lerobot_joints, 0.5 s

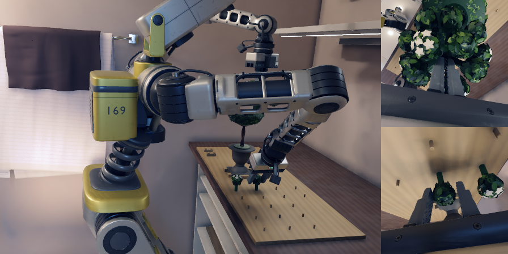R joints 101 28 -132 108 -72 19 154, 400 -16 833, 4 57 -82, -100 7 0, 38. L joints 145 14 -130 89 -35 78 155, 427 75 1122, 0 0 -100, 96 29 0, 4. Torso joints 387. Base. Camera -163 -886 1255, 33 91 -25, 94 -33 6
{"right_j1.pos": 101.5, "right_j2.pos": 28.1, "right_j3.pos": -132.2, "right_j4.pos": 107.6, "right_j5.pos": -72.2, "right_j6.pos": 18.6, "right_j7.pos": 154.1, "right_grip.pos": 34, "left_j1.pos": 144.8, "left_j2.pos": 14.4, "left_j3.pos": -130.2, "left_j4.pos": 88.6, "left_j5.pos": -35.4, "left_j6.pos": 78.5, "left_j7.pos": 155.5, "left_grip.pos": 3, "t1.pos": 387.0, "forward.pos": 0.0, "left.pos": 0.0, "turn_left.pos": 0.0}

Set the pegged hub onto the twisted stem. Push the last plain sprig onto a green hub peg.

{"right_j1.pos": 101.2, "right_j2.pos": 28.4, "right_j3.pos": -131.8, "right_j4.pos": 107.2, "right_j5.pos": -71.9, "right_j6.pos": 19.0, "right_j7.pos": 153.5, "right_grip.pos": 29, "left_j1.pos": 144.8, "left_j2.pos": 14.4, "left_j3.pos": -130.2, "left_j4.pos": 88.6, "left_j5.pos": -35.4, "left_j6.pos": 78.5, "left_j7.pos": 155.4, "left_grip.pos": 0, "t1.pos": 387.1, "forward.pos": 0.1, "left.pos": 0.0, "turn_left.pos": 0.0}
